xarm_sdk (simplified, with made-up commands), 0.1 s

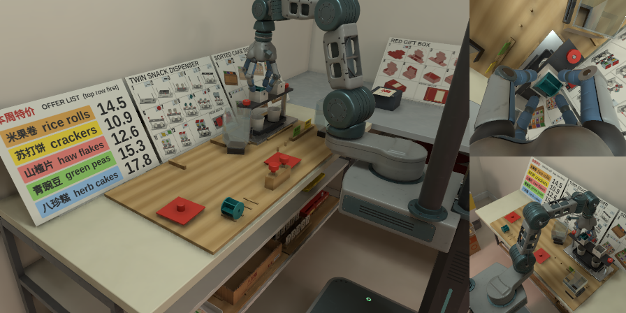R 598 -81 203, 4 0 -100, 100 -1 4, 55, tips 0 -39 157, 39 0 157, 0 35 158, -39 0 158. Base. Camera -133 1082 607, 52 -72 -45, -81 -59 2
arm.set_servo_cartesian([598.3, -80.9, 203.3, 177.6, 0.0, 89.4])
arm.set_gripper_position(291)
arm.move_thumb(0.0, -39.5, 157.4)
arm.move_index(39.2, 0.0, 157.5)
arm.move_middle(0.0, 34.5, 157.6)
arm.move_ring(-39.2, 0.0, 157.7)
base.move(0.0, 0.0, 0.0)

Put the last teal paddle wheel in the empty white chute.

arm.set_servo_cartesian([598.6, -81.0, 203.7, 177.6, 0.0, 89.4])
arm.set_gripper_position(281)
arm.move_thumb(0.0, -36.3, 157.5)
arm.move_index(39.1, 0.0, 157.5)
arm.move_middle(0.0, 35.9, 157.8)
arm.move_ring(-39.2, 0.0, 158.0)
